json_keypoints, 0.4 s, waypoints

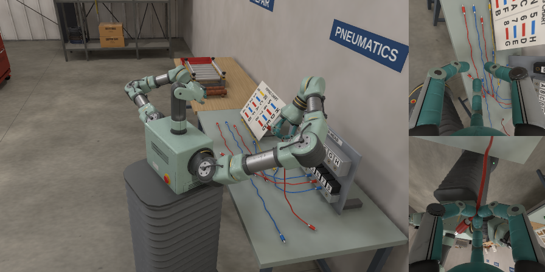R 331 -252 470, -33 26 -91, -67 -74 3, 2, tips 0 -10 131, 7 6 132, -6 5 132. L 448 432 329, 62 0 -79, 79 0 62, 31, tips 0 24 147, 20 -12 147, -20 -11 146. Base. Camera -543 -942 1112, 51 68 -52, 82 -58 4
{"right": {"points": [370.3, -284.1, 578.5, 338.2, -244.2, 469.3, 323.1, -260.8, 470.1], "thumb": [0.0, -10.2, 131.5], "index": [7.5, 5.9, 132.2], "middle": [-6.1, 5.2, 131.9]}, "left": {"points": [373.6, 433.0, 423.8, 467.6, 432.4, 345.0, 427.4, 432.5, 313.6], "thumb": [0.0, 23.7, 146.9], "index": [20.3, -11.7, 146.7], "middle": [-20.3, -11.4, 146.3]}, "base": [0.0, 0.0, 0.000]}

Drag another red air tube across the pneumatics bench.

{"right": {"points": [370.4, -284.3, 578.5, 337.5, -245.4, 469.5, 324.0, -260.2, 470.1], "thumb": [0.0, -0.5, 124.7], "index": [-6.1, -3.4, 120.1], "middle": [5.5, -3.8, 120.1]}, "left": {"points": [373.9, 432.8, 424.0, 467.9, 432.2, 345.2, 427.4, 432.4, 313.6], "index": [20.7, -12.1, 146.8], "middle": [-20.7, -11.5, 146.4]}, "base": [13.2, 12.1, -0.031]}
